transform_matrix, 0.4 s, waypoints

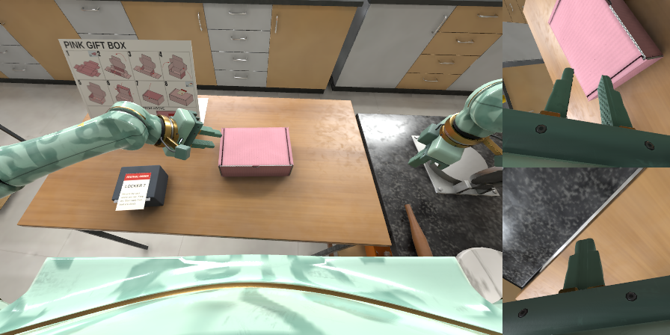R 387 -433 961, 8 -5 -100, -79 60 -9, 0. L 452 104 974, 38 -64 -67, -34 58 -74, 30. Base. Head 0 60. Camera 117 0 1403, 50 0 -87, 0 -100 0
right matrix: -0.607 -0.791 0.077 0.387 -0.795 0.605 -0.053 -0.433 -0.005 -0.094 -0.996 0.961; gripper: 0.000
left matrix: -0.864 -0.337 0.375 0.452 -0.504 0.579 -0.641 0.104 -0.001 -0.743 -0.669 0.974; gripper: 0.030
base: 0.000 0.000 0.000
head: -0.001 1.052

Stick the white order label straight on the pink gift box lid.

left matrix: -0.864 -0.337 0.375 0.452 -0.504 0.579 -0.641 0.104 -0.001 -0.743 -0.669 0.973
base: -0.008 0.004 0.104
head: -0.003 1.051
